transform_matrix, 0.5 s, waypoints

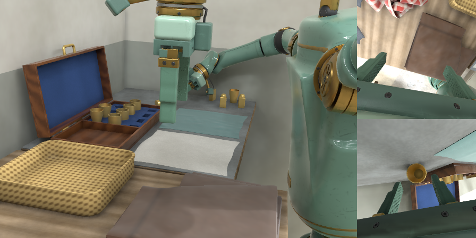R 535 -527 45, 66 52 -53, -62 78 0, 56. L 396 385 259, 0 0 -100, 0 -100 0, 110. Base. Camera 317 954 411, 12 -95 -29, -99 -14 5
right matrix: -0.416 -0.621 0.664 0.535 -0.333 0.784 0.524 -0.527 -0.846 -0.003 -0.533 0.045; gripper: 0.056
left matrix: 1.000 0.001 0.000 0.396 0.001 -1.000 0.000 0.385 0.000 0.000 -1.000 0.259; gripper: 0.110
base: 0.000 0.000 0.000

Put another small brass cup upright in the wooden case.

right matrix: -0.373 -0.653 0.659 0.556 -0.319 0.757 0.570 -0.507 -0.871 0.002 -0.491 0.016; gripper: 0.053
left matrix: 1.000 0.001 0.000 0.396 0.001 -1.000 0.000 0.386 0.000 0.000 -1.000 0.259
